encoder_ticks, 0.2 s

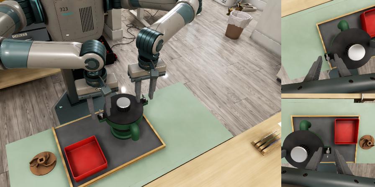R joints 104 24 -98 90 -78 88 74, 640 -96 167, 0 0 -100, -15 -99 0, 44. L joints 105 24 -99 90 -76 87 56, 639 90 167, -1 0 -100, -15 -99 0, 44. Torso joints 585. Base. Camera 1121 -231 781, -59 37 -72, 49 87 5
3230,2325,937,3077,1164,3051,2887,44,3241,2315,919,3069,1181,3038,2685,44,585,0,0,2048

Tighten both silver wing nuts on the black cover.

3212,2328,965,3079,1147,3070,2472,44,3261,2312,888,3073,1195,3014,3104,44,586,0,0,2048
